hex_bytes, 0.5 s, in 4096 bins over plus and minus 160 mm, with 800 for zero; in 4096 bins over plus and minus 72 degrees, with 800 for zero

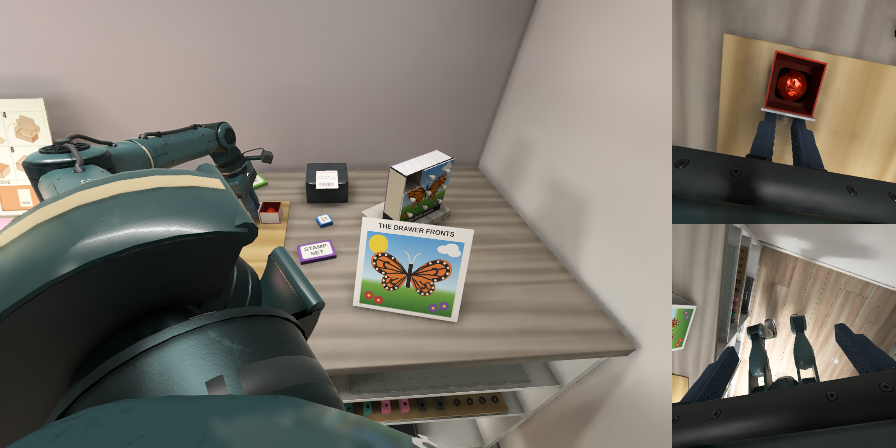R 370 154 32, 0 100 0, 55 0 -84, 110. L -212 471 608, 23 97 0, -2 0 -100, 18. Base. Head 57 40. Camera 505, 0 65 76, 100 0 0

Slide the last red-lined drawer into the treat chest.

80080080080080080000080280081F800800800FF3800800800800800
